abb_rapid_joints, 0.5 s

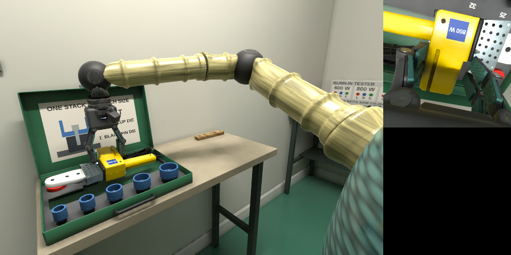R joints 116 32 73 95 -68 -86 -104, 768 -75 898, 0 1 -100, 30 95 1, 70. Torso joints 405. Base. Camera 202 214 1142, 59 -76 -28, -79 -61 -2
MoveAbsJ [116.3,32.1,73.2,94.6,-68.2,-85.9,-104.0], vmax, fine, tool0;
g_MoveTo 70.2;
Set_torso [405.3];
Set_base [0.0,0.0,0.0];

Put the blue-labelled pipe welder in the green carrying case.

MoveAbsJ [115.5,32.1,72.1,95.2,-69.0,-84.3,-103.8], vmax, fine, tool0;
g_MoveTo 61.4;
